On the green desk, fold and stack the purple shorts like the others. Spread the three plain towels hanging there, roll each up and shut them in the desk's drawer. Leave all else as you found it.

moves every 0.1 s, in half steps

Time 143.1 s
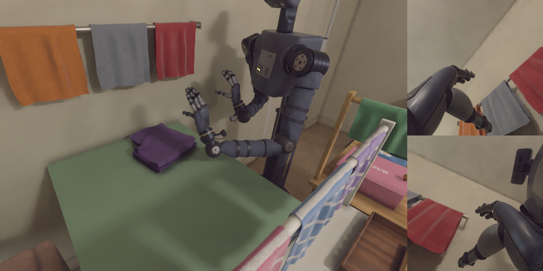C532 R525589525423466554525406476096t515488623i521606624m504606625r487607621l472604602e599627574 L485588455427469561474595517096t515512623i521394624m504393625r487393621l472395602e591627438

B500500445
R502500500 B500500455
L500500498 B500500471
L501500496 B502500488
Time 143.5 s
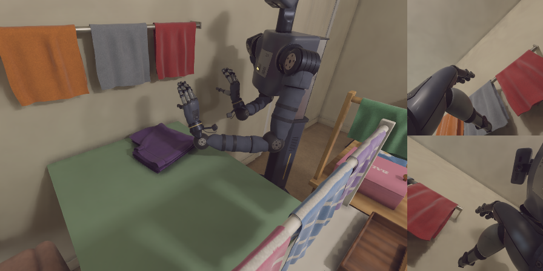C532 R527589535430466562522406474096t515488623i521606624m504606625r487607621l472604602e606626575 L479588471435469569477595520096t515512623i521394624m504393625r487393621l472395602e580627441

R501500496 B511500499
L499500496 B526500502
B540500501
B546500501
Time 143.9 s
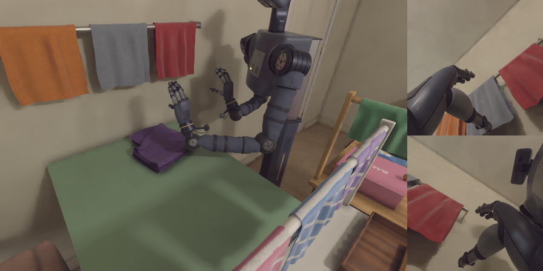C532 R514589532430466562522406474096t515488623i521606624m504606625r487607621l472604602e596626572 L466587468434469569476595520096t515512623i521394624m504393625r487393621l472395602e569627439

R490502500 L492504500 B544500500
B533500500
B517500500
hold
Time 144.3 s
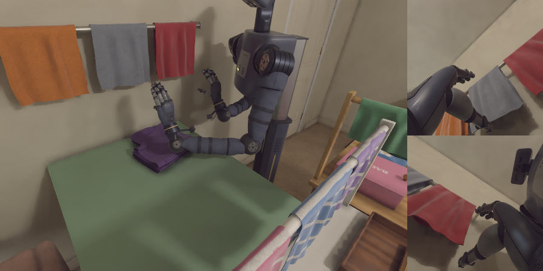C532 R501589530430466562522406473096t515488623i521606624m504606625r487607621l472604602e582627570 L453588465434470569477595520096t515512623i521394624m504393625r487393621l472395602e555627437

hold
hold
hold
hold
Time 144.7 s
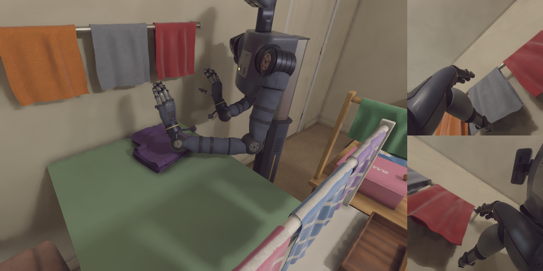C532 R502589530429466562522406474096t515488623i521606624m504606625r487607621l472604602e582627570 L454588466434470569477595520096t515512623i521394624m504393625r487393621l472395602e555627437

hold
hold
hold
hold
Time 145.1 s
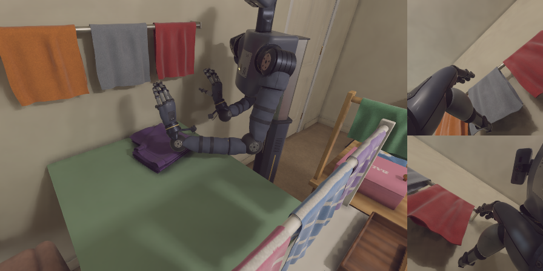C532 R502589530430466562522406474096t515488623i521606624m504606625r487607621l472604602e582627570 L455587466434469569476595520096t515512623i521394624m504393625r487393621l472395602e555627437

hold
hold
hold
hold
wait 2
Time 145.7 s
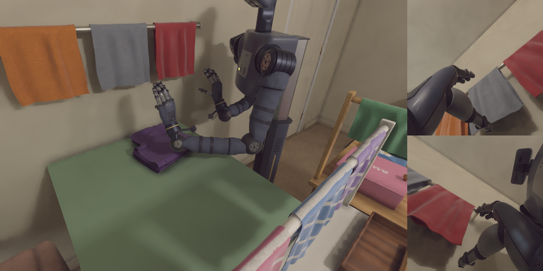C532 R502589530430466562522406474096t515488623i521606624m504606625r487607621l472604602e582627570 L454587466434469569476595520096t515512623i521394624m504393625r487393621l472395602e555627437

hold
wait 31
R496498499t500503501i500498501m500497500r500497500l500498501e490504506 L510500527502504502500t500497501i500502500m500501500r500504500l500502501
R492496498502500500500t500505501i500495501m500495500r500495500l500497502e481506510 L522500554502508502500t500486503i500507502m500504500r500507500l500504502e509502504
R492496500503498503500t500505501i500495501m500499500r500495500l500497502e476506513 L524498565502508502500t500496501i500505501m500505500l500503502e509500498
